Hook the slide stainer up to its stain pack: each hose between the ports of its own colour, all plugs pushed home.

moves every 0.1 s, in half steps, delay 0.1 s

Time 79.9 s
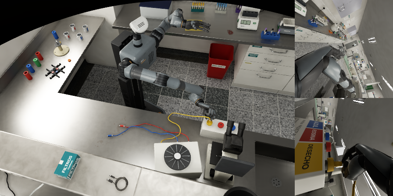C554 R591834436492526404579443478000t519548601i525558613m506545563r486543556e509774483 L588742578545482413412476459096t517513622i529394623m506393625r482393621e530799675

hold
R479548493506502503500
R476550491504502499500
R476552491
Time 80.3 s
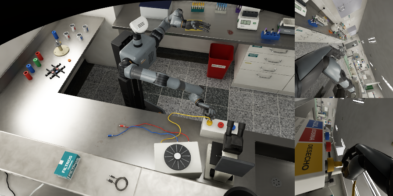C554 R590834436492526404579442478000t519548601i525558613m506545563r486543556e509774483 L588742578545482413412476459096t517513622i529394623m506393625r482393621e530799675

R479554490
hold
hold
hold
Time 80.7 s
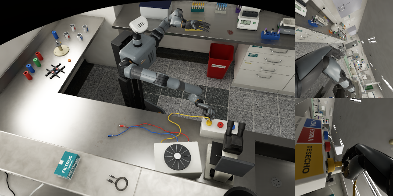C554 R590834436493526404577440478000t519549601i525559613m506545563r486543556e509775483 L588741579545482413412476459096t517513622i529394623m506393625r482393621e530799675

hold
hold
hold
hold
